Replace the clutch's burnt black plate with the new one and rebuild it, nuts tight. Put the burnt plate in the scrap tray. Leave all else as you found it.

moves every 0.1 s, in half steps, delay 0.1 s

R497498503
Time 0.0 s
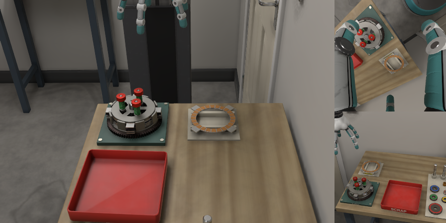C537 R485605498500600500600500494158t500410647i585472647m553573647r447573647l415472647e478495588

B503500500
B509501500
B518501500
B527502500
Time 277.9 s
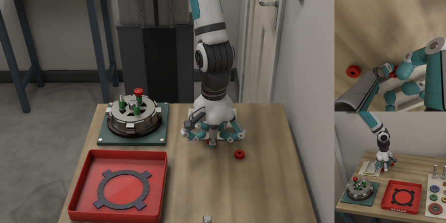C537 R519674451500600500505500600021t500499647i525491608m516522608r484521608l474492608e500529509

R500494506t500502499
R498494507t500502499
R497494505
R497494505
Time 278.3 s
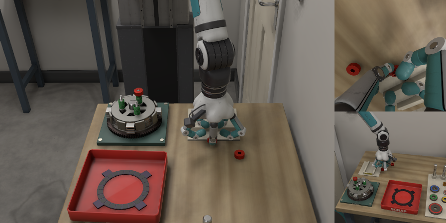C537 R519673452500600500505500600020t500499647i525491608m516522608r484521608l474492608e500528509

R498494507t500503499
R500494506
R500494506
R498496507
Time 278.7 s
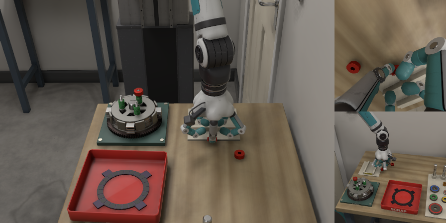C537 R519671452500600500506500600020t500500647i525491608m516522608r484521608l474492608e500526510

R497496508
R497496508
R498496507
R499498508
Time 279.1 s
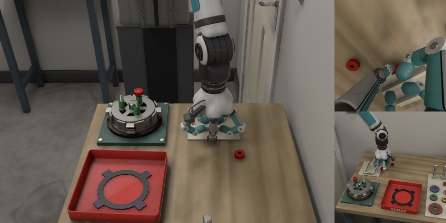C537 R519671453500600500505500600020t500501646i525491608m516522608r484521608l474492608e500525511

R499498508t500501499
R497498508
R497498508
R498498510
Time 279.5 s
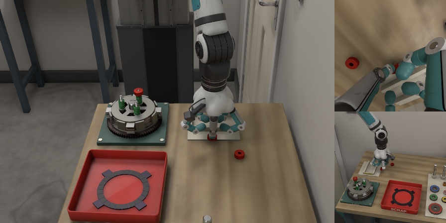C537 R519670454500600500505500600021t500501646i525491608m516522608r484521608l474492608e500525511

hold
R498500507t500499500
R498500510t500498501
R498500510
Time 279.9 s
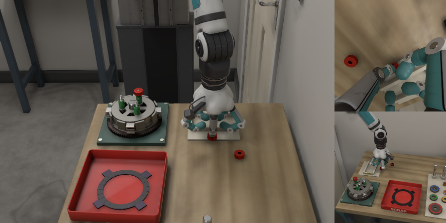C537 R519669456500600500505500600021t500502645i525491608m516522608r484521608l474492608e500524512

R498502510t500498501
R498498507t500498501
R497492503t500498502
R497490497
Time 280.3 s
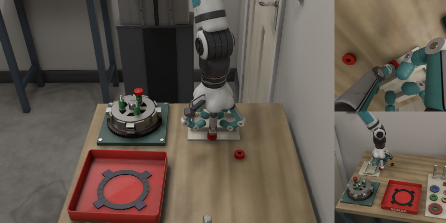C537 R519669457500600500505500600020t500501646i525491608m516522608r484521608l474492608e500523512

R499490490t500499501
R498496486
R497502487
R498508491
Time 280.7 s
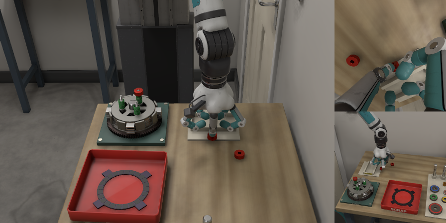C537 R519668454500600500505500600020t500499647i525491608m516522608r484521608l474492608e499524511

R499512499
R498510504t500501500
R498506510
R499502517
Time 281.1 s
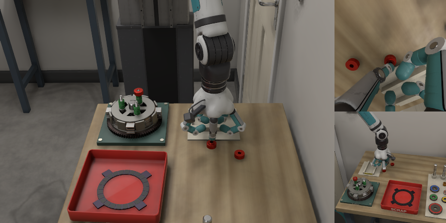C537 R519671454500600500506500600020t500500647i525491608m516522608r484521608l474492608e500525511

R500500518
R499498514
hold
hold
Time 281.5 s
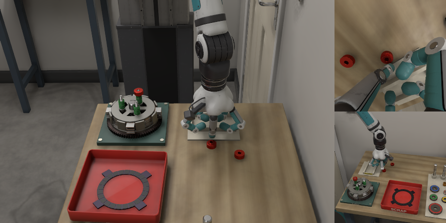C537 R519671456500600500505500600020t500500647i525491608m516522608r484521608l474492608e500524511

hold
R498498510
R499498517
R499498520
R499496517
